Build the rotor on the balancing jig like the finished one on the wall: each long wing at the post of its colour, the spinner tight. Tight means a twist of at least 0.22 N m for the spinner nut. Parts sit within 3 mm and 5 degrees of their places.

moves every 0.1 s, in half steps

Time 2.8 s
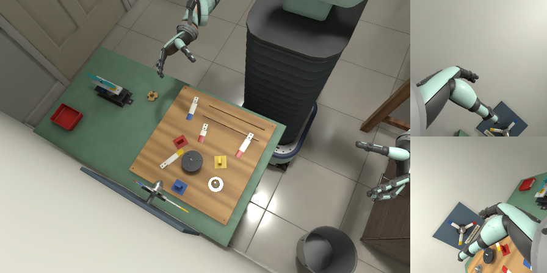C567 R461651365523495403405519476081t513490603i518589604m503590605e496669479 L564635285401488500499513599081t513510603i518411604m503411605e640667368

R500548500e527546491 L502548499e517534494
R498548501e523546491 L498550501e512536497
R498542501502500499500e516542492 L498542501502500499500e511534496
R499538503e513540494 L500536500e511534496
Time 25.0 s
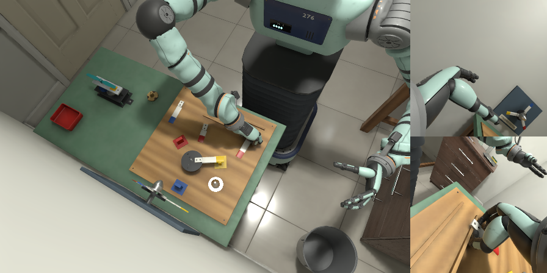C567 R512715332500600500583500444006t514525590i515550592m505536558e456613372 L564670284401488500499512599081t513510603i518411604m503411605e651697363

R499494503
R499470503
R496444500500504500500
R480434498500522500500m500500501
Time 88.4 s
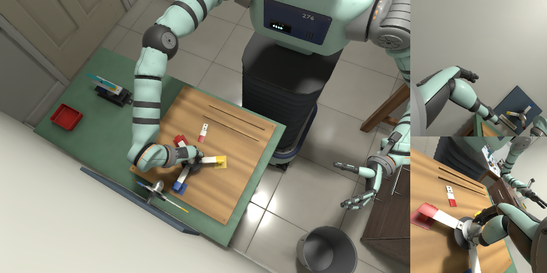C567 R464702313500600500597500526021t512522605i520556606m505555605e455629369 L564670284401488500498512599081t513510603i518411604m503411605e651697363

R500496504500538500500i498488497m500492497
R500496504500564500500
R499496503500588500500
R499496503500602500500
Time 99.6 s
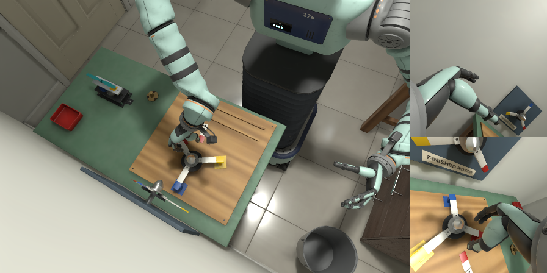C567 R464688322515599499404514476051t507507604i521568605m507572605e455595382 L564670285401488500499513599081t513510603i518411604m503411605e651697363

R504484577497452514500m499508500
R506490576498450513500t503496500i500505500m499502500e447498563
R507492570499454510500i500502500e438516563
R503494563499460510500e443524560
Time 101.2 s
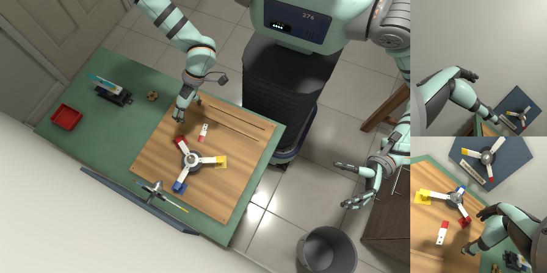C567 R465684346501600500431500428068t512499604i520579606m505580605e439595405 L564670284401488500499513599081t513510603i518411604m503411605e651697363

hold
hold
hold
hold
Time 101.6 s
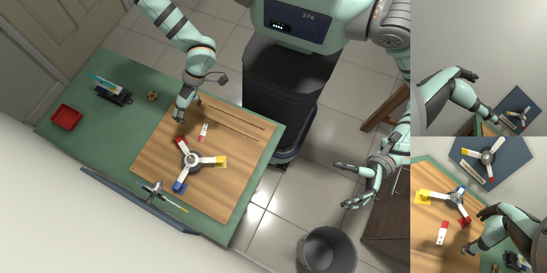C567 R465684346501600500431500428068t512499604i520579606m505580605e439595405 L564670284401488500499513599081t513510603i518411604m503411605e651697363

done
